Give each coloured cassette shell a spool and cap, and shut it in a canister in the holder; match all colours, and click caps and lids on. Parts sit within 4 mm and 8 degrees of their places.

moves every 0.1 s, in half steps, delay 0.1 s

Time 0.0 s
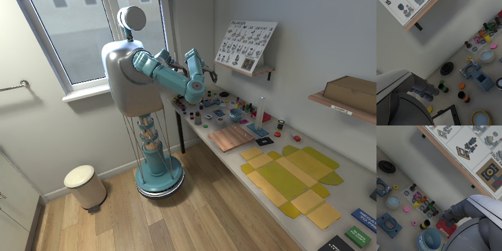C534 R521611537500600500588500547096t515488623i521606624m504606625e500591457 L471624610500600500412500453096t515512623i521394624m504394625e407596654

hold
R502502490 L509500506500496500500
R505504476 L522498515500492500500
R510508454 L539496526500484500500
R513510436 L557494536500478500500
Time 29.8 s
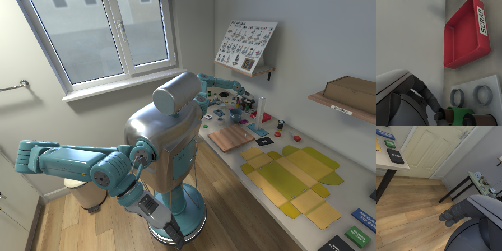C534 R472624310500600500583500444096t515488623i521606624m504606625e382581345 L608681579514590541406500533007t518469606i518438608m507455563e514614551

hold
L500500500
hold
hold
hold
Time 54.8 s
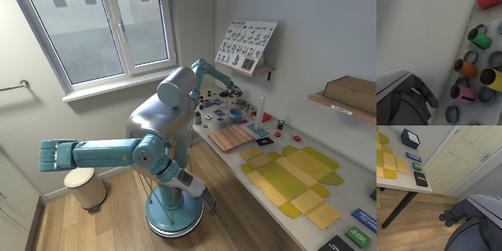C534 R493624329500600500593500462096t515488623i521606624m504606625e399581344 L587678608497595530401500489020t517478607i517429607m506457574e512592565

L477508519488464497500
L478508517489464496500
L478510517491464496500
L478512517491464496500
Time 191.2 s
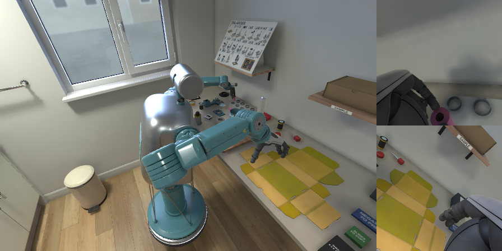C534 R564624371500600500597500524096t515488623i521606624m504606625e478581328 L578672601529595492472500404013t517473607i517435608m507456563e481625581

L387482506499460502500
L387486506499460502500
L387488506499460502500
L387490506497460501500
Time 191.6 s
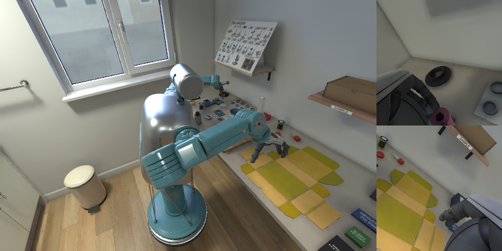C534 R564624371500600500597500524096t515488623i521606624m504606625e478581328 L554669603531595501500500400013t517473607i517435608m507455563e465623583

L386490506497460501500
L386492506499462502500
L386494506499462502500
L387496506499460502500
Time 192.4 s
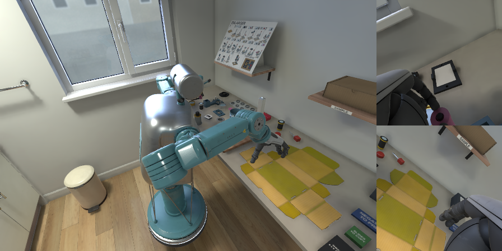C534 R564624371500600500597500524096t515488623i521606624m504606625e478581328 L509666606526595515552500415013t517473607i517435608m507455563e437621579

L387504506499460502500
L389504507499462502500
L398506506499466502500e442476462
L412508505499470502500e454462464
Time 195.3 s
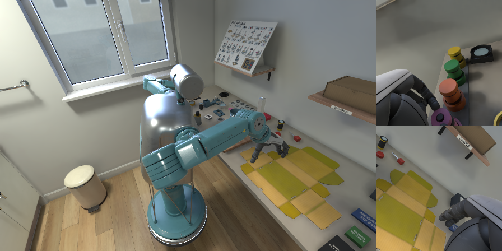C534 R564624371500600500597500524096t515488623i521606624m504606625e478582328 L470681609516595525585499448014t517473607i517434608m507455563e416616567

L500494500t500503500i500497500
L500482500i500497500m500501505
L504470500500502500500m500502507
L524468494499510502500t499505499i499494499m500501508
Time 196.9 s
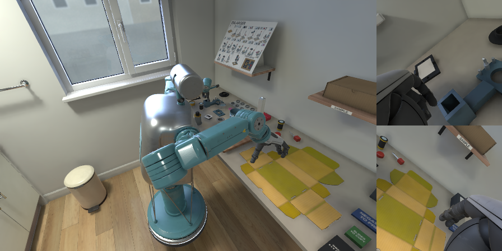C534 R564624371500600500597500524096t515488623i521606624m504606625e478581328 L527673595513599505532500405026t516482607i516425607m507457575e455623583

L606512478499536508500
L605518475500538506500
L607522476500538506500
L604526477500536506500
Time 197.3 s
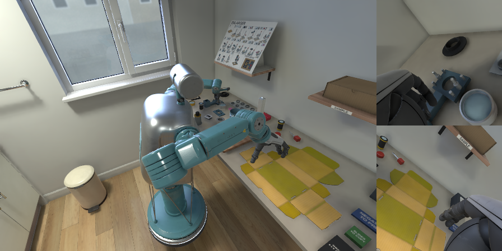C534 R564624371500600500597500524096t515488623i521606624m504606625e478581328 L553677590507600500502500400026t516482607i516425607m507457575e479627581

L601532478501536507500
L587538481502532505500e565512477
L569540485502528505500
L544536492501520503500
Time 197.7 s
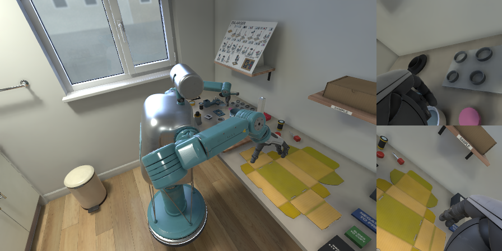C534 R564624371500600500597500524096t515488623i521606624m504606625e478581328 L571684585501600500478500402026t516482607i516425607m507457575e493630576

L521532496499514502500
L507518499
L502506501
L499502502501500498500
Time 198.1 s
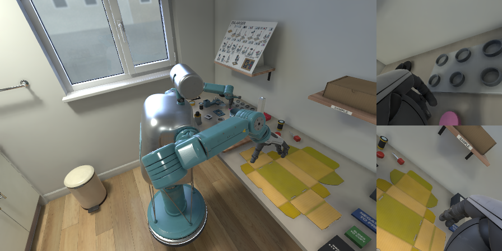C534 R564624371500600500597500524096t515488623i521606624m504606625e478581328 L574689585500600500472500404026t516482607i516425607m507457575e495632575

hold
hold
L498508499
L496518500
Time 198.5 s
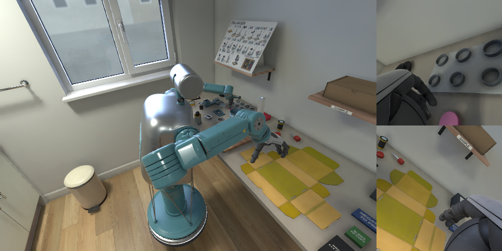C534 R564624371500600500597500524096t515488623i521606624m504606625e478581328 L574690585501600500472500404026t516482607i516425607m507457575e495632575

L496524500
L497526501t501497500i500503500
L500524500t501495500i500505500
L500516500
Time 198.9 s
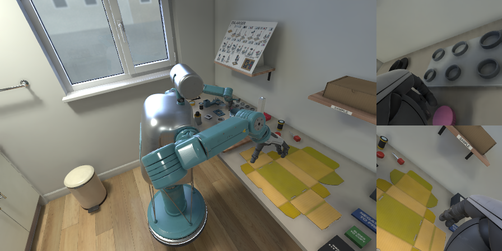C534 R564624371500600500597500524096t515488623i521606624m504606625e478581328 L573694585500600500472500404024t516480607i516426607m507457575e495634575

L500508500i500505501
Li500505501
Lt500503500i500501500
Lt500500499i501502499m500500498
Lt500496498i501503498m500500497
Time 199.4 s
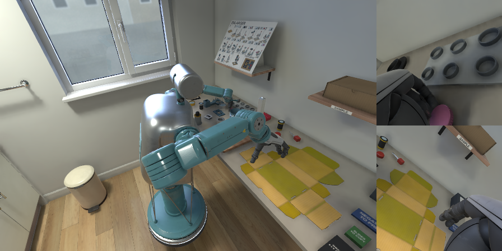C534 R564624371500600500597500524096t515488623i521606624m504606625e478581328 L573695585501600500472500404020t517479607i517431608m507457574e495634575

Lm500500497
L500498500t500494499i500505499m500500497
L498484499499504502500i500506499m500500497
L495466502500510500500m500500497
L481446505500518500500i501506498m500500497
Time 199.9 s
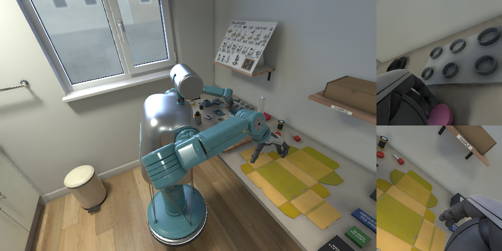C534 R564624371500600500597500524096t515488623i521606624m504606625e478581328 L573695585500600500471500404018t517477606i517431607m507456570e494634575

L462434508500526500500m500500497
L438436514500532500500e412462531
L419446519500536500500t501495498m500500497
L406460520499538502500
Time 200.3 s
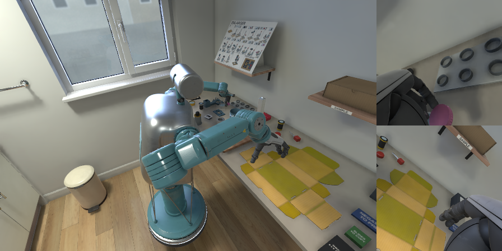C534 R564624371500600500597500524096t515488623i521606624m504606625e478581328 L565682587501600501455501411018t517476607i517431608m507456566e482628580

L401470521499538502500
L399478522500536500500m500499498
L398482524498536499500
L397488525497536501500
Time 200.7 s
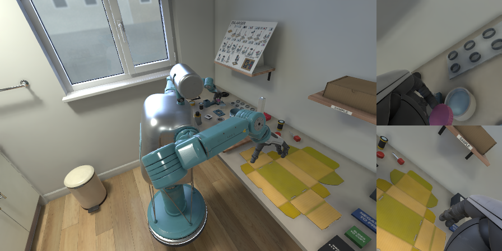C534 R564624371500600500597500524096t515488623i521606624m504606625e478581328 L542674592501600501429501429018t517476607i517431608m507456563e448621582

L397492525499538502500e383484464
L396496523500538500500
L396498523500538500500
L395500525499536502500
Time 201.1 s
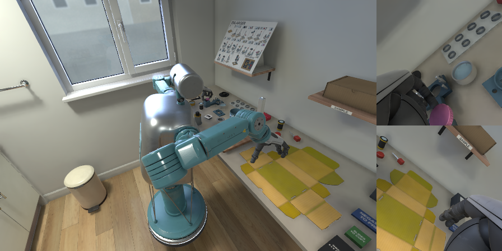C534 R564624371500600500597500524096t515488623i521606624m504606625e478581328 L523673596501600500414501448018t517476607i517431608m507455563e429619575

L397502525499536502500e430498450
L395506525499538502500e438512451
L398506524500540500500e452522459
L398506524500540500500e462526465
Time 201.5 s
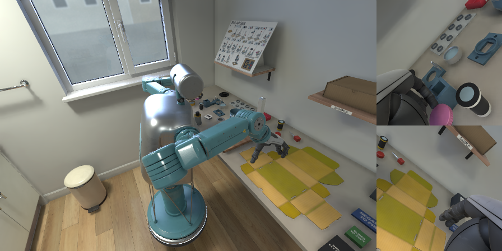C534 R564624371500600500597500524096t515488623i521606624m504606625e478581328 L500673602500600500404500473018t517476607i517431608m507455563e413618565

L399508522499538502500e471528471
L408510519499534502500
L424508517502530501500
L443506514502522501500
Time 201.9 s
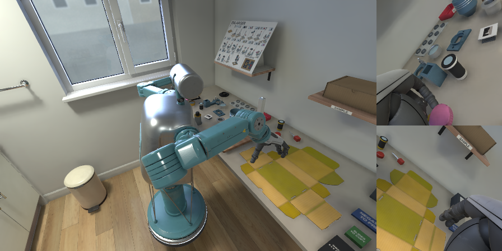C534 R564624371500600500597500524096t515488623i521606624m504606625e478581328 L477675607501600500400501502018t517476607i517431608m507455563e405624557

L462504508499514502500
L481502505499508502500
L495502502
hold
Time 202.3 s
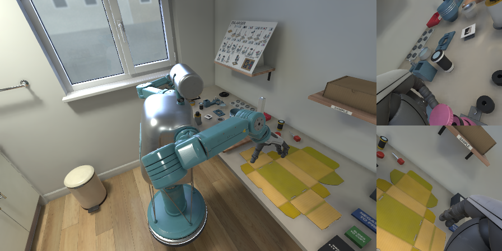C534 R564624371500600500597500524096t515488623i521606624m504606625e478581328 L470676609501600500401501511018t517476607i517431608m507455563e405625557

hold
L499510502
L497522501499498502500
L497524501
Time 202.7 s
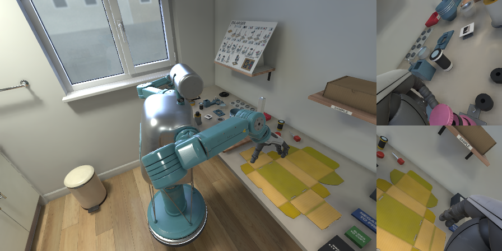C534 R564624371500600500597500524096t515488623i521606624m504606625e478581328 L470677609500600500401500511018t517476607i517431608m507455563e405625557

L500520500
L500516500
L500512500t499496499i501507498
L500508500
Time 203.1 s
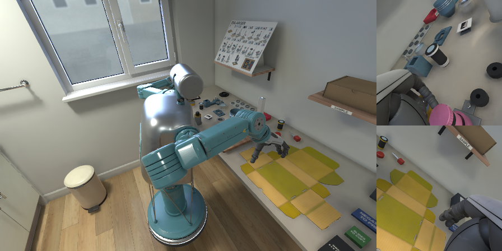C534 R564624371500600500597500524096t515488623i521606624m504606625e478581328 L470682609499600500401499510018t517476607i517431608m507455563e406626557

L500508500
hold
hold
hold
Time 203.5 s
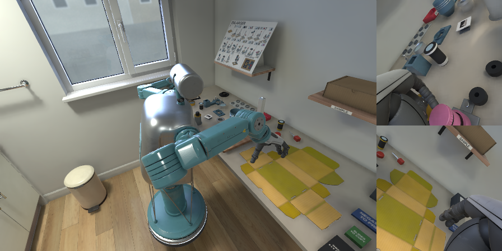C534 R564624371500600500597500524096t515488623i521606624m504606625e478581328 L470683609500600500401500510018t517476607i517431608m507455563e406627557

L500500500t500498499i501503499
L500498500t501500500i500501500
Lt500501500i500499500
Lt500502500i500499500
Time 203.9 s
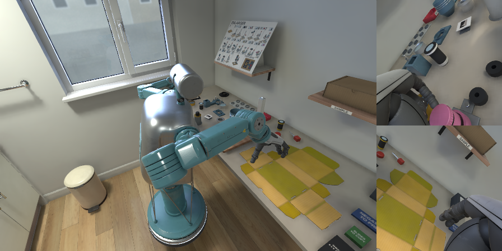C534 R564624371500600500597500524096t515488623i521606624m504606625e478581328 L470682609499600500401499510019t517477607i517430608m507455563e406627557

Lt499503500i500498500
L500498500t499503500i499497500
L500490500
L500484500t500500499m500501505
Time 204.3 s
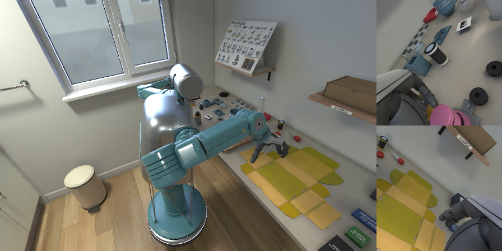C534 R564624371500600500597500524096t515488623i521606624m504606625e478581328 L470682609499600500401499510024t516480607i517428608m507455563e406627557

L500486500m500501506
L500490500t501496499i501504499m500501510
Lt501495500i501506499
L498502499
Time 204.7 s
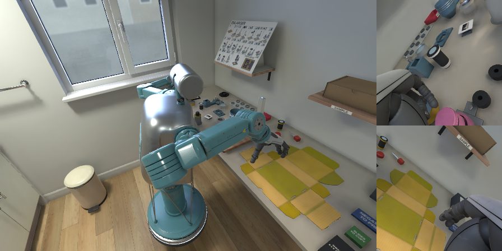C534 R564624371500600500597500524096t515488623i521606624m504606625e478581328 L470679609500600500401500510020t517478606i517429608m507457571e406626557

Lt500497500i500503500
Lt500498500
Lt500498500
Lt500501500i500502500
Lt500499500i500501500
Lt500498499i500502499
L501504498501502498500t500499500i500499500
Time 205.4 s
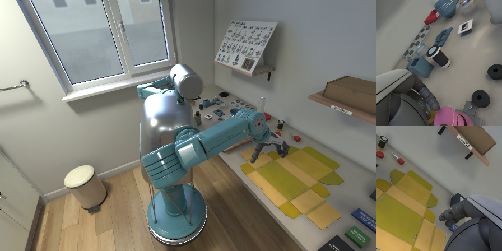C534 R564624371500600500597500524096t515488623i521606624m504606625e478581328 L469680609500600500401500510013t517474606i517434607m507457574e405626557

L501508498
L500510500
L499516502
L497524501
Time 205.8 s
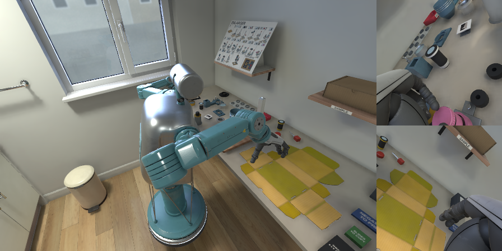C534 R564624371500600500597500524096t515488623i521606624m504606625e478581328 L470681608500600500401500511012t517473606i518434607m507457574e405627557

L497530501
L496536500i499499502
L496536500t501498501i500501502
Lt501496501i500503501m500500497
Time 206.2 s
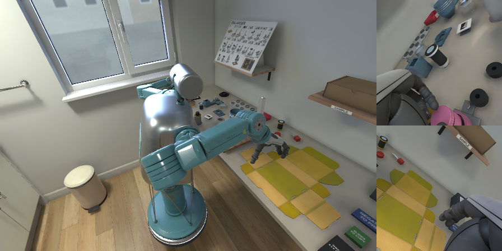C534 R563624371500600500597500524096t515488623i521606624m504606625e478581328 L470682608502600501401501511011t516472604i518434605m507457574e405627557

Lt502494500i501506500
Lm500500497
L498528499t501494501m500500497
L500508500t501496502i500504502m500500497
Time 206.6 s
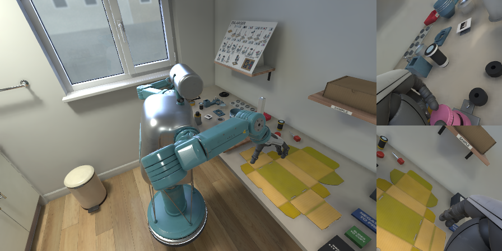C534 R563624371500600500597500524096t515488623i521606624m504606625e478581328 L470682609502600501401502511008t517469602i518436603m507457571e405627557

L500490500t501498503i499501503m500500497
L499486502t501502503m500500497
L500486500t500503502i499498502m500500497
L499480497t500507502i499495502m500500506
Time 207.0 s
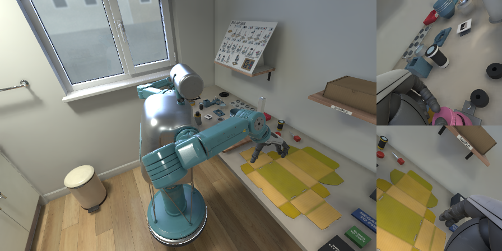C534 R564624372500600500597500524096t515488623i521606624m504606625e478581328 L470681609500600500401500511003t518466604i518439605m507457567e405626557

L499472493t500505502m500500506
L498456484t499509502i499492501m500500506
L497440475t500503500i500497500m499499503
L496428468t499507501i499494500
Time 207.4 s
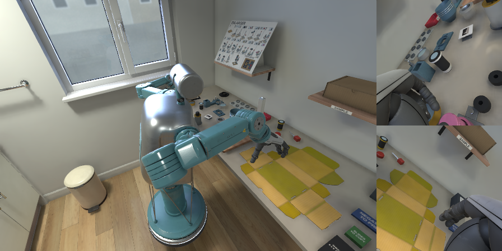C534 R564624371500600500597500524096t515488623i521606624m504606625e478581328 L469673606500600500401500511016t517475607i517431608m507457572e403623555

L495424464t498510501i498490501
L495432464500500500500t497515509i498485510m500500501
L497444469t499514514i499483517e488490482
L498460478t501517514i500483514
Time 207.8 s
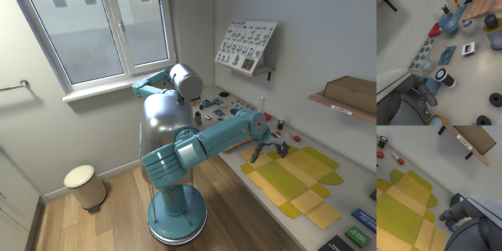C534 R564624371500600500597500524096t515488623i521606624m504606625e478581328 L468659600500600501401500511031t516485610i515421611m506456574e400619551

L500474485t502518509i501486507
L499486493t502517502i500486500
L499496497t499510499
Lt498505499
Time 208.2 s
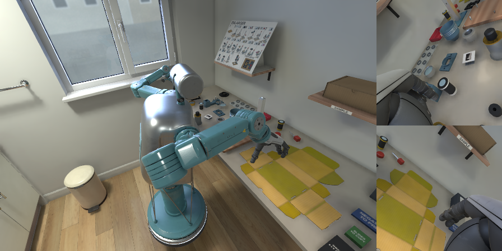C534 R564624371500600500597500524096t515488623i521606624m504606625e478581328 L468652596500600501401500511064t517507624i515398625m506456574e399618549

hold
hold
hold
hold
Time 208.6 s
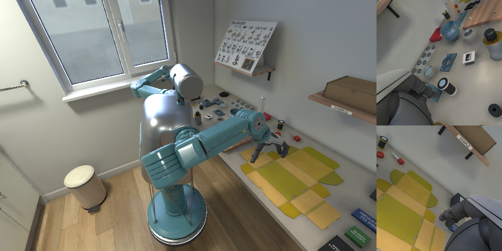C534 R564624371500600500597500524096t515488623i521606624m504606625e478581328 L468653596500600501401500511071t515512623i515396624m506456574e399618549

hold
hold
hold
hold
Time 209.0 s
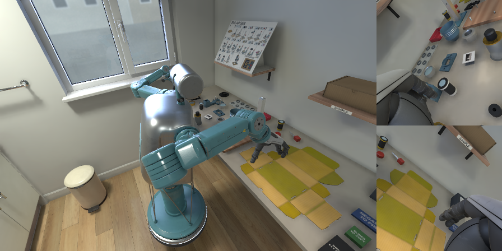C534 R564624371500600500597500524096t515488623i521606624m504606625e478581328 L468653596500600501401500511070t515512623i515396624m506456574e399618549

hold
hold
hold
hold
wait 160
done
